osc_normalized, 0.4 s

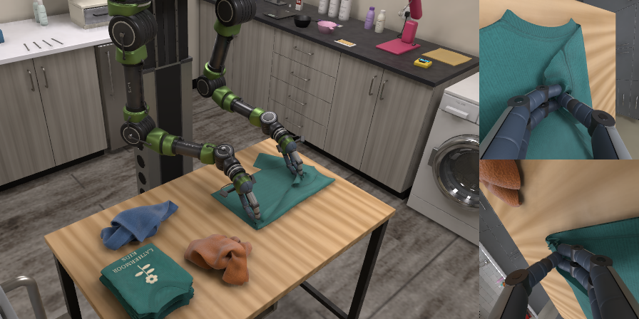R 570 -91 851, 67 -1 -74, -70 32 -64, 0, tips 0 -4 145, 12 7 146, -12 4 146. L 493 214 851, 67 -1 -74, 70 -31 64, 0, tips 0 6 144, 12 -5 147, -12 -4 146. Base. Camera 1355 -949 1851, -60 58 -56, 67 74 5

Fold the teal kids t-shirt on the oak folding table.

[0.000, 0.000, 0.000, 0.000, 0.000, 0.000, 1.00, 0.000, 0.000, 0.000, 0.000, 0.000, 0.000, 0.000, 0.000, 0.000, 0.059, 0.002, 0.101, 0.000, 0.000, 0.000, 1.00, 0.000, 0.000, 0.000, 0.000, 0.000, 0.000, 0.000, 0.000, 0.000, 0.000, 0.000, 0.000]
